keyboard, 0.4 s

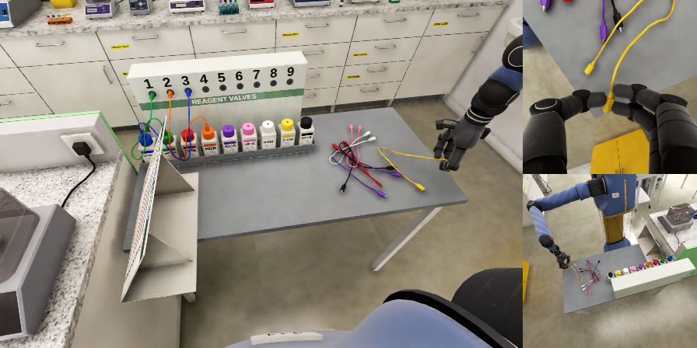R 593 610 559, 2 100 2, 35 -3 93, 6, tips 0 -16 158, 15 12 160, -15 13 160. Base. Camera 1510, 0 77 64, 100 1 0

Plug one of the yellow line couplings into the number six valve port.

> r5 s2 q1 x6
